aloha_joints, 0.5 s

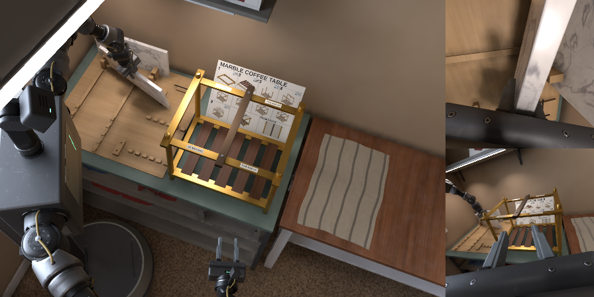R joints 92 62 -121 90 18 49 -97, 577 -281 483, 22 97 -13, 97 -23 -1, 40. L joints 67 83 -120 83 -28 -6 43, 317 702 145, 16 16 -97, 73 64 23, 16. Torso joints 923. Base. Camera 413 -685 1849, 13 47 -87, 98 -17 5
[1.173, 1.450, -2.100, 1.448, -0.488, -0.112, 0.752, 0.14, 1.599, 1.083, -2.104, 1.571, 0.316, 0.849, -1.700, 0.36, 0.923, 0.000, 0.000, 0.000]

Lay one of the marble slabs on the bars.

[0.955, 1.491, -2.217, 1.702, 0.123, -0.548, 0.658, 0.00, 1.597, 1.084, -2.103, 1.567, 0.318, 0.852, -1.698, 0.36, 0.923, 0.000, 0.000, 0.000]
